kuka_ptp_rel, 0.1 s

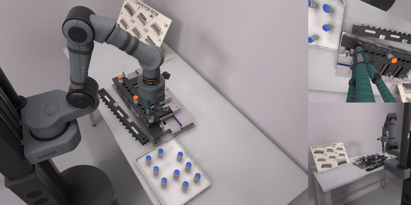R joints -6 30 4 123 -17 62 71, 456 -89 963, 0 0 -100, -93 37 0, 21. Torso joints 709. Base. Camera 209 -660 1746, 27 60 -75, 92 -40 1

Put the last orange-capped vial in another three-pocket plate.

PTP_REL {A1 -0.08, A2 0.09, A3 0.09, A4 0.32, A5 0.15, A6 -0.48, A7 0.14}
GRIP(16.9)
